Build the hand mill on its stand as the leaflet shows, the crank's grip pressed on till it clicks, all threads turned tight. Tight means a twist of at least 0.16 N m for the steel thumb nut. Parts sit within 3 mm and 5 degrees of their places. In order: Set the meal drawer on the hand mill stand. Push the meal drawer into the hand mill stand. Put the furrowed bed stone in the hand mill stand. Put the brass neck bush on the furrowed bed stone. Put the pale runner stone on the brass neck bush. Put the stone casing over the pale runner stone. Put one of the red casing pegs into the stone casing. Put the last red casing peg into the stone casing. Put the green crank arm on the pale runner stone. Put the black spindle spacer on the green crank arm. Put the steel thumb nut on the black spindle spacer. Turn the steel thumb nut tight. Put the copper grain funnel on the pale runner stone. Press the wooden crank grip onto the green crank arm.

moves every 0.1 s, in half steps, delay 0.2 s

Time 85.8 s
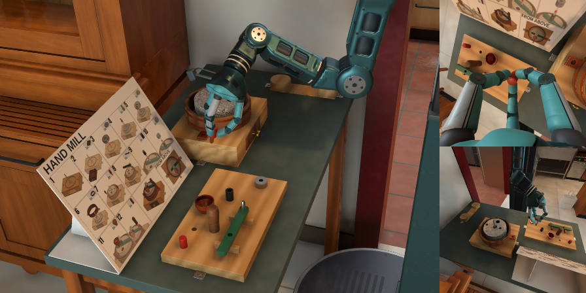C534 R488697565464591478543537583013t500487651i513507652m486508652e575677584

R526482612501538504500i484492491
R524484612500538500500i484493491
R520486613497536499500i484493491
R518486614497534497500i484493491
R515490617496534495500i484493491m517491490
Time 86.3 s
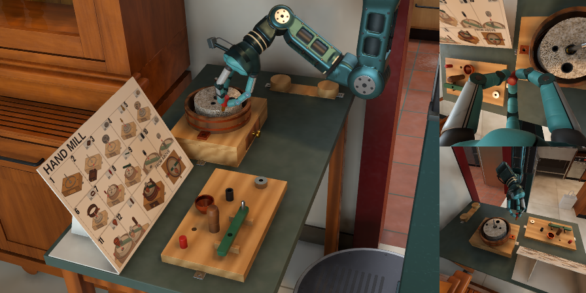C534 R495692594456590492567538564013t500487651i513507652m486508652e584677583

R513494618496534493500i484493491m517491490
R510502616495532491500i484493491m517491490
R508510617493528490500i484493491m517492490
R505522614493526490500i484493491m517492490
R502534609492524488500i484493491m517492490
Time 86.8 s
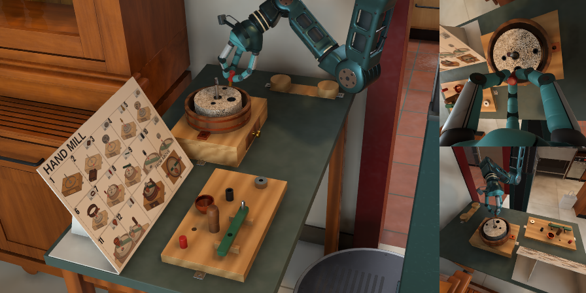C534 R499691624460592499584537540013t500487651i513507652m486508652e579677589

R498552597490522489500i484493491m517492490
R493566582490518489500i484493491m517492490
R492570553491514490500i483493491m517492490
R492562526493510492500i483493491m517492490
R494538508496506495500i483493491m517492490
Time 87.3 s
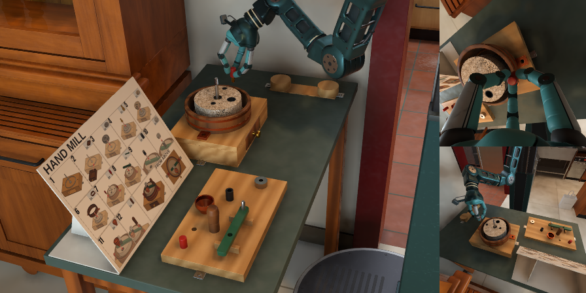C534 R499704649470595497593530520013t500487651i513507652m486508652e571674603

R498514501i483493491m517492490
Rt500509496i483493491m517492490
Ri483494491m517492490
R500500500i483494491m517492490
Rt500510495i483494491m517492490
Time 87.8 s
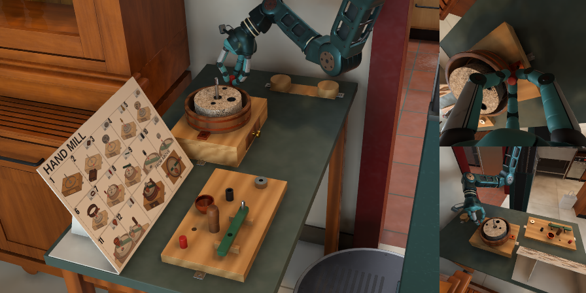C534 R498710651472596495595528516013t500486652i513507652m486508652e569673605

Ri483494491m517492490
Ri483494491m517492490
R500502500501500502500i483494491m517492490
R497508499499502504500i483494491m517492490
R497516499499502509500i483494491m517492490
R497520499498500507500i483494491m517492490
R498520501499500504500i483494491m517492490
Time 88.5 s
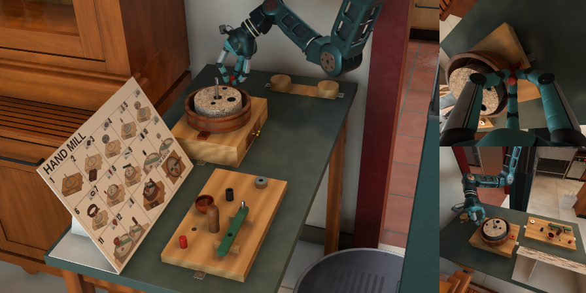C534 R498711651471596495594530515013t500486652i513507652m486508652e570673604

R498516501i483494490m517492490
R499518498i483494490m517492490
R499518498i483494490m517492490
R499520498i483494491m517492490
R500518500i483494491m517492490
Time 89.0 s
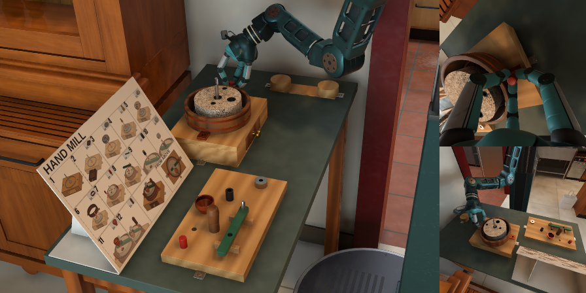C534 R497716651467594495593533515013t500486652i513507652m486508652e571673603

R498516501i483494491m517492490
R498512501i483495491m517492490
Ri483495491m517492490
Ri483495491m517492490
R500502500500500500500i483495491m517492490
